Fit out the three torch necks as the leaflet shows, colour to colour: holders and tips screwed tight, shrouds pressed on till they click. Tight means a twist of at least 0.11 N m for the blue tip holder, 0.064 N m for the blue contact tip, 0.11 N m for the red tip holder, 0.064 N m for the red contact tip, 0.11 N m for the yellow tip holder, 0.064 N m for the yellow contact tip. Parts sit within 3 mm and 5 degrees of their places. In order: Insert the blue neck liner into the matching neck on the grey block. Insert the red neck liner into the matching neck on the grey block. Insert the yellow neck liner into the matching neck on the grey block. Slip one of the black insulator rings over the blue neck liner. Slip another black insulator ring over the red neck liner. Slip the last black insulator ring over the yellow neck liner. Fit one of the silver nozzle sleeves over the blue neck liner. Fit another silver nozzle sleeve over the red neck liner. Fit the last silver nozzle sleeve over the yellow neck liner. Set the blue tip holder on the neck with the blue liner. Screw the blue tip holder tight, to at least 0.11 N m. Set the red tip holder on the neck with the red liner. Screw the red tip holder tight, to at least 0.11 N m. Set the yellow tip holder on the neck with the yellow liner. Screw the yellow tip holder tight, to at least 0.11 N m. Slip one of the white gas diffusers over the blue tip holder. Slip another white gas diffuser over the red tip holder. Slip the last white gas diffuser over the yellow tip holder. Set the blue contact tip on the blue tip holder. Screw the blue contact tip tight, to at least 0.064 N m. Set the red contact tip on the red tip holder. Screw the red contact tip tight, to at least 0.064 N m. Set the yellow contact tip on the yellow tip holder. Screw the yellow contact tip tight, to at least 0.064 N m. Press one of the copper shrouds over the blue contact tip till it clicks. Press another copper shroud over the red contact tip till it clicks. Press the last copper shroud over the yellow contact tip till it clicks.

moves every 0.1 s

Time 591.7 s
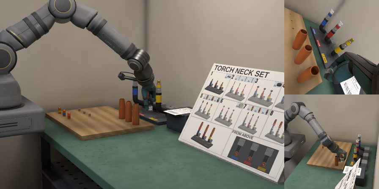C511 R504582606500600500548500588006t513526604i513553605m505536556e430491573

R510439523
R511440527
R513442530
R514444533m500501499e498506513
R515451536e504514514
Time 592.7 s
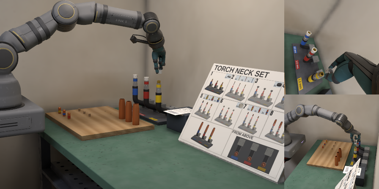C511 R515549630499600499548501588006t513526604i513553605m505537553e431498581

R502520502
R501513500
R500507500
hold
hold
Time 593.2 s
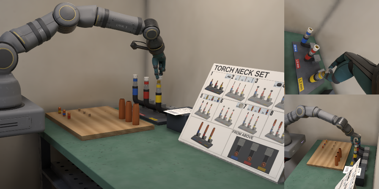C511 R515555631500600500548500588006t513526604i513553605m505537553e431499582

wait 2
R499500499
R497501500
R497501500
R498502500
R499502500
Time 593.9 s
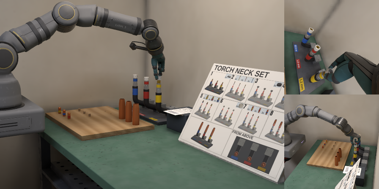C511 R514556631500600500548500588006t513526604i513553605m505537553e430498582

R500503500
R500503500
R500503499
R500503499
R500503499
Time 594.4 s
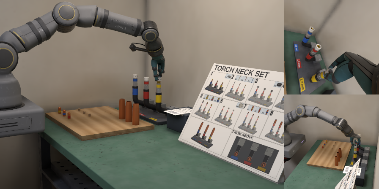C511 R514557631500600500548500588006t513526604i513553605m505537553e431499582

R500503500
R500503500
R500504500
R500505499
R500505499
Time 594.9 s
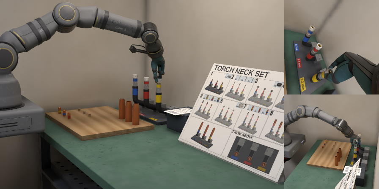C511 R514559631500600500548500588006t513526604i513553605m505537553e431499582

hold
hold
hold
hold
Re503498493
Re506496487
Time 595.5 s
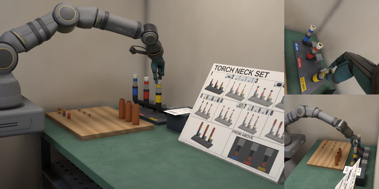C511 R514560631500600500548500588006t513526604i513553605m505537553e431499582

Re507495483
Re508496483
Re508498483
Rt501506498i501494498
Rt500501500i500499500e505500489
